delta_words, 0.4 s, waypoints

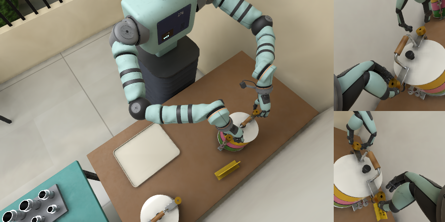R 232 790 244, 0 100 0, 89 0 -46, 35, tips 13 16 104, 18 63 106, 4 63 105. L 373 808 364, 0 100 0, -32 0 95, 19, tips 13 -21 104, 17 -53 106, 3 -52 106. Base. Camera 1020, -5 90 43, 100 6 0

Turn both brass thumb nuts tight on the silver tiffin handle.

R left 1 down 14 away 2 close 6t500502500i500497500m500500500 L right 0 close 15t501484496i500514495m500502499 B500500500
